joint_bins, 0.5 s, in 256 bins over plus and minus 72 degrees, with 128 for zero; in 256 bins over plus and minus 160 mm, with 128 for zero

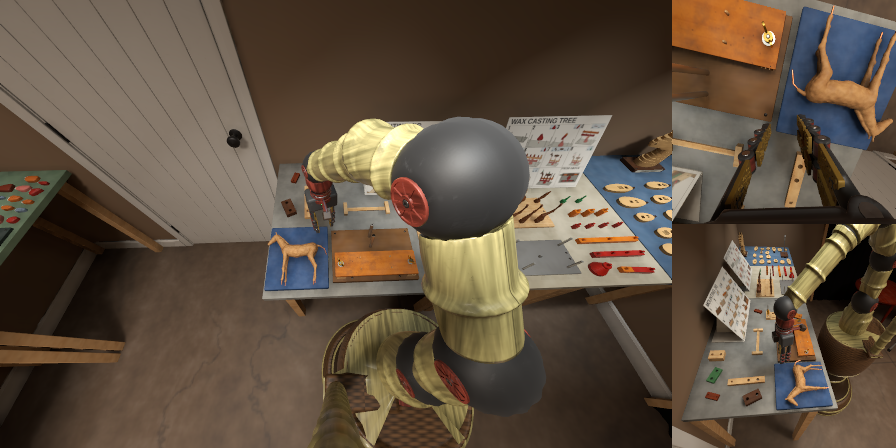R joints -28 4 29 101 0 46 11, 470 236 106, -1 -1 -100, -29 96 -1, 42. Torso joints 175. Base. Head 0 58. Camera 44 194 801, 52 0 -85, 0 -100 0

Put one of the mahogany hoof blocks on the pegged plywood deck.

129 155 120 97 129 139 145 82 128 128 128 128 128 128
